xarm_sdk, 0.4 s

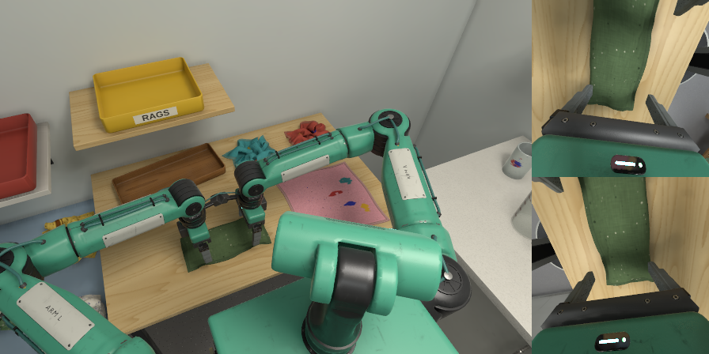R 483 -28 59, 1 6 -100, 100 -1 1, 100. L 482 113 60, 0 -6 -100, -100 1 0, 100. Base. Camera -68 157 921, 61 -27 -74, -39 -92 1
right.set_servo_cartesian([482.8, -27.8, 59.1, 179.5, -3.2, 89.7])
right.set_gripper_position(773)
left.set_servo_cartesian([482.1, 112.9, 59.7, 179.8, -3.2, -90.4])
left.set_gripper_position(773)
base.move(0.0, 0.0, 0.0)

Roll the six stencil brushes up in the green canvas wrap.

right.set_servo_cartesian([479.9, -28.8, 58.9, 179.8, -2.9, 89.7])
right.set_gripper_position(464)
left.set_servo_cartesian([479.0, 113.3, 59.8, 179.6, -2.8, -90.4])
left.set_gripper_position(464)
base.move(0.1, 0.0, 0.0)
